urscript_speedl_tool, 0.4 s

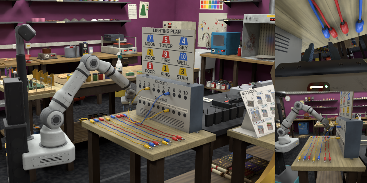R -68 678 2452, -12 79 60, -98 0 -20, 39. Base. Camera 1587, 0 22 98, 100 0 0

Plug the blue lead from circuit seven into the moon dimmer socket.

speedl(in_tool([0.010, 0.009, 0.016, 0.28, -0.24, 0.31]), a=5)
rq_move(164)
set_base([0.000, 0.000, 0.000])
